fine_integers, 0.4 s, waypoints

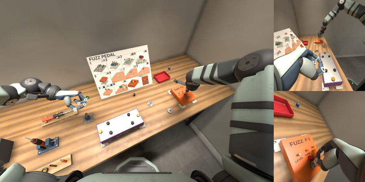R 573 -346 79, 0 -1 -100, 71 -70 1, 0, tips 14 34 90, 16 41 91, 5 38 53, -9 36 47. L 357 242 233, -56 -51 -66, -66 75 -1, 0, tips 14 -33 90, 16 -43 91, 6 -37 57, -8 -35 51. Base. Head 0 52. Camera 131 1 646, 62 0 -79, 0 -100 0
57347,-34643,7937,28929,12075,-25,0,1352,3375,9031,1629,4100,9125,533,3769,5262,-874,3638,4677,35684,24196,23272,8175,-21727,3893,0,1415,-3341,8986,1629,-4266,9129,552,-3731,5672,-829,-3476,5060,0,0,0,-5,8996

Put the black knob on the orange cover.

57264,-34645,7971,28929,12066,-14,5445,1251,-794,10371,1268,8549,10466,534,3643,6001,-871,3361,5407,35601,24211,23260,8168,-21728,3903,0,1525,-3607,8885,1651,-4122,9040,549,-3730,5681,-828,-3474,5070,8,-9,-4,-16,8993
